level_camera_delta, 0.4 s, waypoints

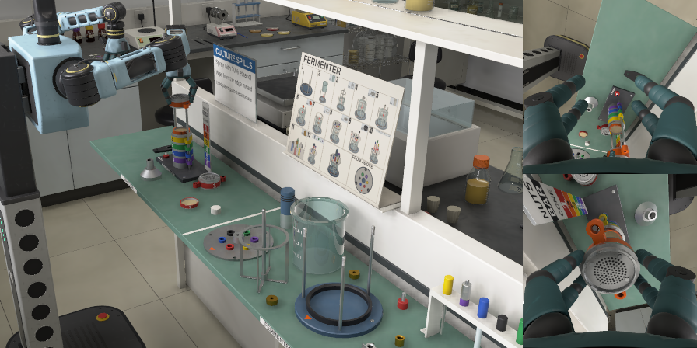R -284 662 2141, 0 100 0, -97 0 -23, 59, tips 19 -37 130, 19 38 131, -19 38 131, -19 -37 131. L -518 615 2292, 0 100 0, 63 0 78, 60, tips 19 38 131, 19 -38 131, -19 -38 131, -19 38 131. Base. Camera 925, 0 41 91, 100 0 0

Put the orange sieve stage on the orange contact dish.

R500572499500501500486t500514498i500478496m500478496r500520496 L500500500500501500501t500500500i500499500m500500500r500501500 B500500500
